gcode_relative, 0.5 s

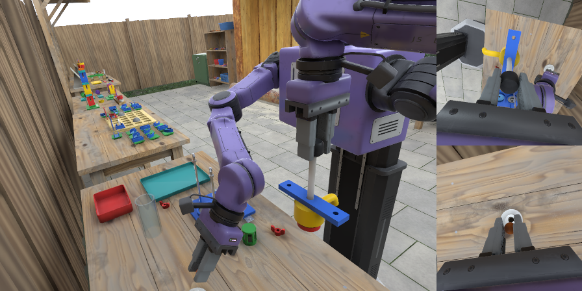R 558 180 83, 56 8 -83, 14 -99 0, 19. L 329 236 326, 0 0 -100, 99 14 0, 31. Base. Camera 616 547 525, -30 -86 -41, -92 37 -10

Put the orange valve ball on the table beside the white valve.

T1 G91 G1 X10.5 Y0.9 Z-36.1 A0.0 B0.0 C0.0 S0.0
T2 G91 G1 X0.0 Y0.0 Z0.0 A0.0 B0.0 C0.0 S0.0
